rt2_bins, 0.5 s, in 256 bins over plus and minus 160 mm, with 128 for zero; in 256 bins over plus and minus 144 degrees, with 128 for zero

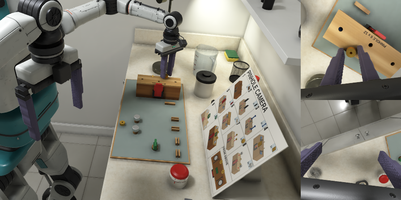R 312 -195 332, 0 0 -100, 29 96 0, 128. L 481 451 109, 0 0 -100, -60 -80 0, 30. Base. Camera 612 -649 789, -14 79 -60, 97 23 8

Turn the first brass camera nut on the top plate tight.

0 128 128 128 128 128 128 0 128 128 128 128 128 131 255 128 128 128
